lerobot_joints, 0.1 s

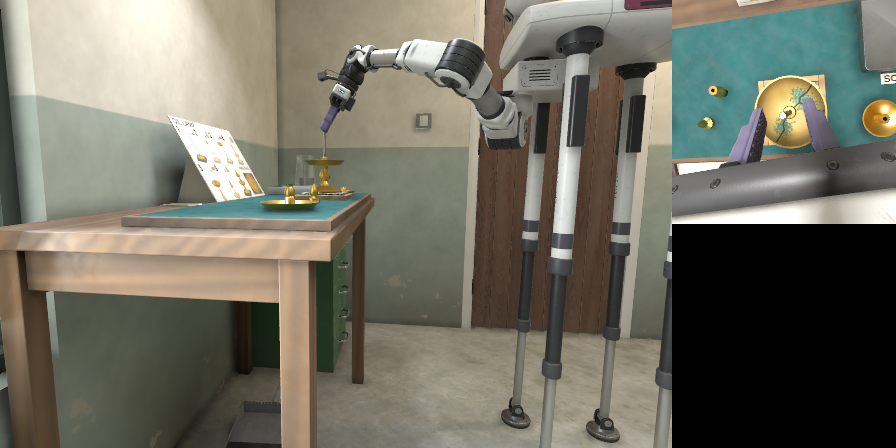R joints -67 108 71 107 90 86 -55, 775 90 1038, 47 9 -88, 18 -98 0, 41. Torso joints 543. Base. Camera 478 1279 894, 21 -97 -12, -98 -22 0
{"j1.pos": -66.7, "j2.pos": 108.1, "j3.pos": 70.8, "j4.pos": 106.9, "j5.pos": 90.1, "j6.pos": 85.9, "j7.pos": -54.7, "grip.pos": 37, "t1.pos": 542.7, "forward.pos": 0.0, "left.pos": 0.0, "turn_left.pos": 0.0}

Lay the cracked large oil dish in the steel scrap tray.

{"j1.pos": -67.3, "j2.pos": 106.0, "j3.pos": 73.6, "j4.pos": 109.7, "j5.pos": 92.8, "j6.pos": 83.7, "j7.pos": -56.2, "grip.pos": 37, "t1.pos": 542.8, "forward.pos": 0.0, "left.pos": 0.0, "turn_left.pos": 0.0}
